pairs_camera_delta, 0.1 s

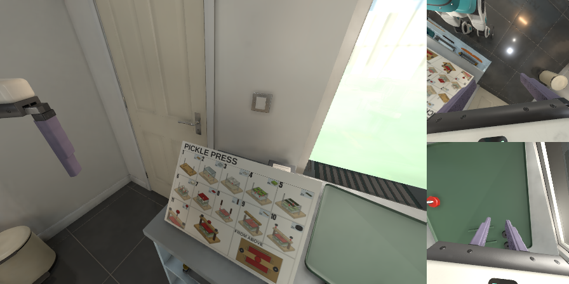R 653 248 417, -1 86 51, 85 -26 45, 43. L -347 62 282, 0 86 51, -97 13 -22, 128. Base. Camera 527, 0 -86 -51

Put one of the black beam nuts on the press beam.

R: position x=+38 y=+33 z=-4 rotation rx=+0.0 ry=-1.9 rz=-1.7 | L: position x=+0 y=+0 z=+0 | base forward=+0 left=+0 turn_left=+0.0
